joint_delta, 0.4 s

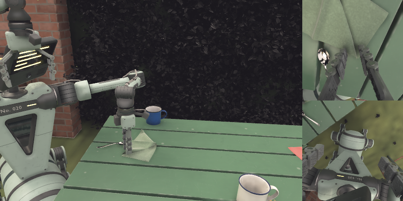R joints 154 15 -99 87 -29 102 -106, 332 29 342, 0 0 -100, 0 -100 0, 116. L joints 111 74 -99 120 101 -97 119, 436 319 32, 0 0 -100, 96 -29 0, 28. Torso joints 153. Camera 1118 -103 553, -73 58 -36, 62 78 1

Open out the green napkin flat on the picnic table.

L489503496505490512499472
